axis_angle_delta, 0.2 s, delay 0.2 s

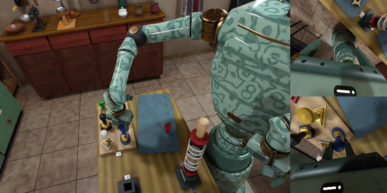R 490 -335 115, 0 0 -100, -54 84 0, 33. L 282 157 220, 4 0 -100, 0 -100 0, 110. Base. Camera 687 140 810, -42 -58 -70, -78 63 -6

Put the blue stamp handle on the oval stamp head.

right position: 0.2 -0.1 -0.6; rotation: -0.07 -0.95 -0.30 0.1; gripper: 2.3
left position: -0.1 0.0 0.0
base: 0.0 0.0 0.0
